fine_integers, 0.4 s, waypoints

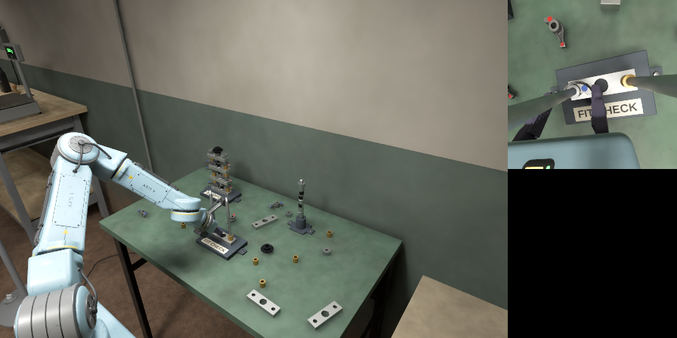R 584 111 46, 58 0 -81, -1 -100 -1, 58. Base. Camera -26 -592 767, 67 58 -47, 63 -77 -5
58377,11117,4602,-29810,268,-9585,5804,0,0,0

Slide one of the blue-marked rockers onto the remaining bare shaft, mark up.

58327,10768,4669,-29900,231,-9552,6823,-20,-1,0
